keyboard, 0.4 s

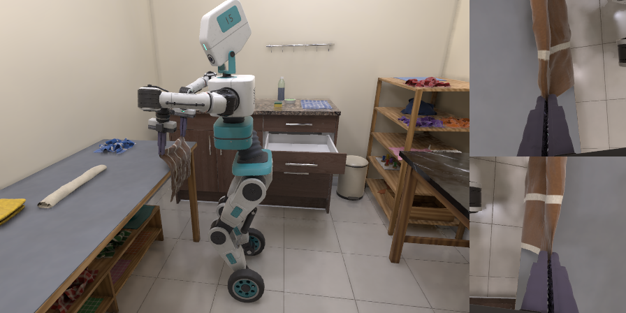R -332 474 1676, -15 99 3, -97 -15 17, 3. L -385 473 1354, -15 99 2, 97 15 -16, 3. Base. Camera 1351, -1 35 94, 100 2 0

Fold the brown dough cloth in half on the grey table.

R> a62 f4 w11 i1 j2 z3 L> a61 f4 w10 j2 x3
